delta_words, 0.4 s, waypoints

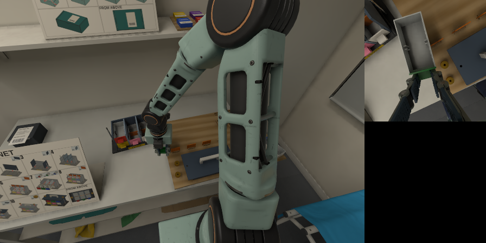R -88 620 385, -1 99 10, 100 1 -1, 26. Base. Head -12 47. Camera 740, 0 73 68, 100 0 0

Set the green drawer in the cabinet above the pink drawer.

R left 105 down 5 near 15 tipaway 2 ccw 23 close 26 B500500500
